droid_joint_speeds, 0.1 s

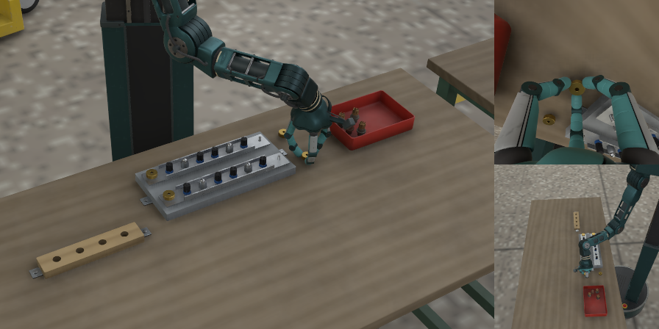R joints -57 14 78 37 -75 112, 249 378 18, 0 0 -100, 52 -86 0, 23, tips 0 -19 152, 17 10 152, -17 10 152. Torso joints 813. Base. Camera 1784 60 1229, -77 9 -63, 8 100 4

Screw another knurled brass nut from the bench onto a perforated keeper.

[0.00, 0.00, 0.00, 0.00, 0.00, 0.00, 0.97, 0.000, 0.047, -0.021, -0.052, -0.031, -0.037, 0.052, -0.031, -0.037, 0.000, 0.000, 0.000, 0.00]
